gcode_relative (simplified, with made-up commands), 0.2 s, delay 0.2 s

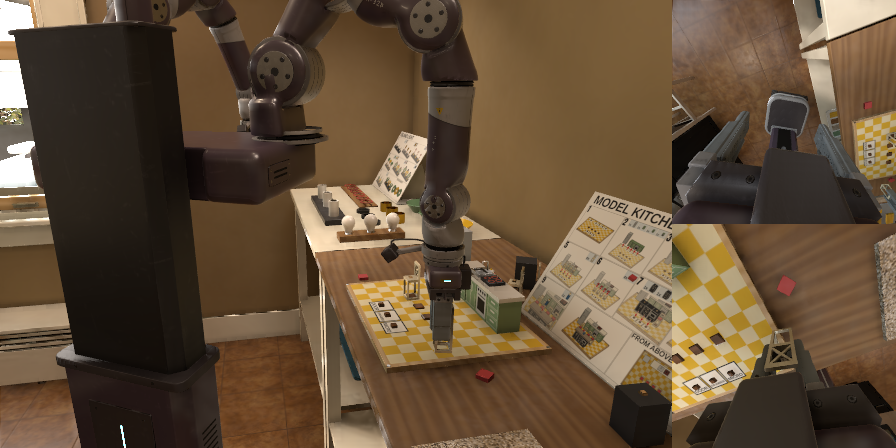R 79 -450 84, -1 0 -100, -97 -26 1, 29. L 451 99 256, 0 0 -100, 0 -100 0, 94. Base. Camera -684 -540 493, 90 33 -28, 34 -94 -2

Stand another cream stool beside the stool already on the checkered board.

T1 G91 G1 X46.9 Y17.7 Z0.0 A-0.2 B0.0 C3.3 S17.9
T2 G91 G1 X0.3 Y0.0 Z-0.1
